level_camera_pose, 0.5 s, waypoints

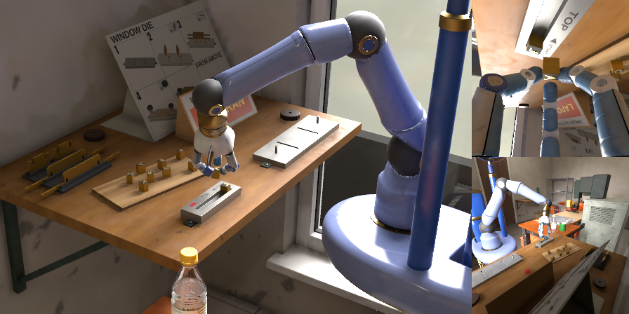R -28 829 1583, 5 87 49, -81 -26 53, 14, tips 0 -18 147, 14 9 147, -8 5 144. Base. Camera 911, 1 45 89, 100 -2 0
R493707646505587549419474553014t500500500i500500500m500500500 B500500500

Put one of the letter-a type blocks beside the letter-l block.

R496711642522587545442475577000t500504498i496494497
